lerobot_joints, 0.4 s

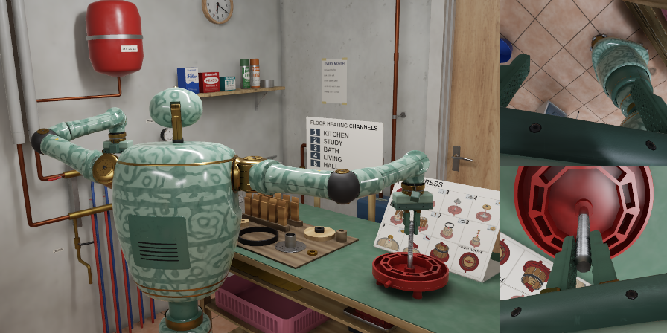R joints 94 122 -86 83 -128 115 90, 113 -725 179, -1 0 -100, -22 98 0, 15. L joints 156 73 -132 117 153 -121 81, 360 376 296, 0 0 -100, 0 -100 0, 110. Torso joints 384. Base. Camera -1390 -565 714, 95 22 -21, 22 -98 -3
{"right_j1.pos": 94.0, "right_j2.pos": 122.2, "right_j3.pos": -85.7, "right_j4.pos": 83.3, "right_j5.pos": -128.5, "right_j6.pos": 115.1, "right_j7.pos": 90.5, "right_grip.pos": 14, "left_j1.pos": 155.5, "left_j2.pos": 72.9, "left_j3.pos": -132.3, "left_j4.pos": 116.7, "left_j5.pos": 152.9, "left_j6.pos": -121.4, "left_j7.pos": 80.8, "left_grip.pos": 100, "t1.pos": 384.4, "forward.pos": 0.0, "left.pos": 0.0, "turn_left.pos": 0.0}

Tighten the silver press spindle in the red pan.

{"right_j1.pos": 101.6, "right_j2.pos": 122.0, "right_j3.pos": -87.0, "right_j4.pos": 83.3, "right_j5.pos": -136.3, "right_j6.pos": 121.2, "right_j7.pos": 134.6, "right_grip.pos": 0, "left_j1.pos": 155.6, "left_j2.pos": 72.8, "left_j3.pos": -132.2, "left_j4.pos": 116.6, "left_j5.pos": 153.0, "left_j6.pos": -121.5, "left_j7.pos": 80.8, "left_grip.pos": 100, "t1.pos": 383.6, "forward.pos": 0.1, "left.pos": 0.1, "turn_left.pos": 0.0}
